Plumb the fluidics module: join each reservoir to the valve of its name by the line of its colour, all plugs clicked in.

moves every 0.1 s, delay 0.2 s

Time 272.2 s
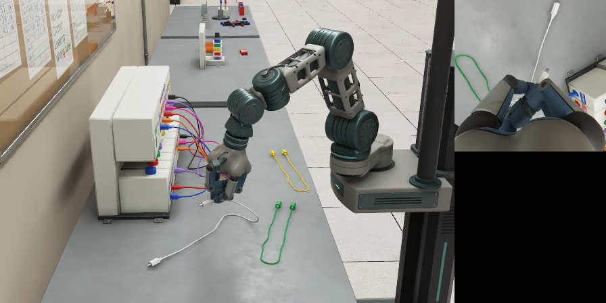C522 R495670591474596502467489594000t500506647i477500593m500521656r516500622e567580627

R517491551499507501500
R514492553499507501500
R514493553500506501500
R513494553500506501500
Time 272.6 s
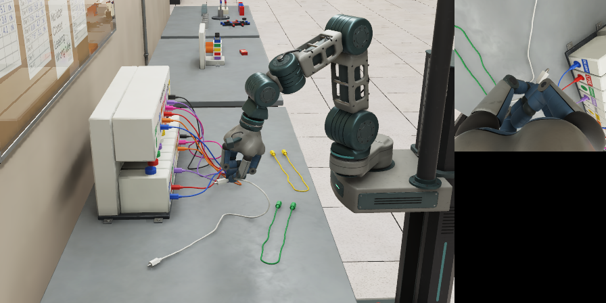C522 R503666613471596503477490597000t500506647i477500593m500521656r516500622e581576641

R513494553499506502500
R513493553499507502500
R513493552499507501500
R512494551499506501500
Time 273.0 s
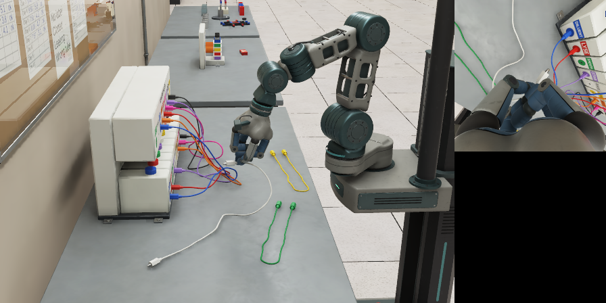C522 R509663635468595504486492599000t500506647i477500593m500521656r516500622e595578651

R509497547499506501500
R506500541499505501500
R503503537499505501500e504506482
R499508540498506502500e488497465
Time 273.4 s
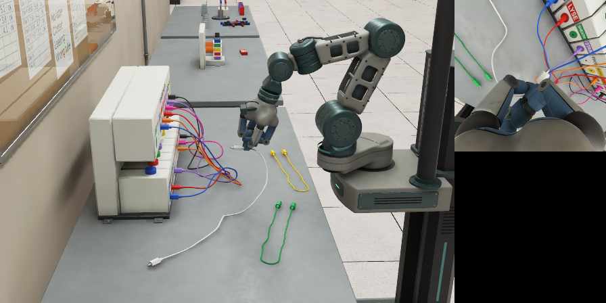C522 R513662655466594504495494600000t500506647i477500593m500521656r516500622e605583652

R495514544498506502500e471490468
R489520546498506502500e459487488
R484523545498506502500e453486508
R477524539498506502500e450486522
